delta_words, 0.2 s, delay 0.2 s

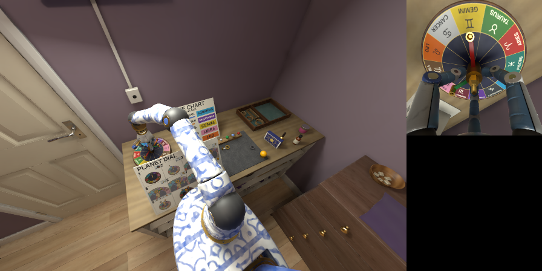R -353 730 526, -1 100 -1, -65 0 76, 33, tips 0 -25 145, 21 12 146, -21 12 145. Base. Camera 809, 0 76 65, 100 0 0

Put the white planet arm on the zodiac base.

R right 1 up 16 open 4t500499501i502501501m498501501 B500500500
